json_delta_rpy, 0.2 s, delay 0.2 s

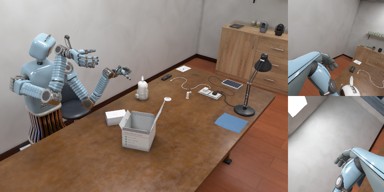R 563 83 634, 57 82 4, 82 -57 -1, 108, tips 16 23 126, 25 155 127, 7 155 127, -11 156 122, -28 156 103. L 346 609 253, 59 56 -58, 67 -74 -3, 108, tips 16 -23 126, 25 -155 127, 6 -155 127, -11 -156 122, -28 -156 103. Camera 1706 -846 1195, -55 67 -50, 76 64 2

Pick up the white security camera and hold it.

{"right": {"position": {"x": 0.0, "y": 0.1, "z": 0.0}}, "left": {"position": {"x": -1.6, "y": 0.1, "z": -0.3}, "rotation": {"roll": -0.3, "pitch": -0.1, "yaw": 0.4}}}
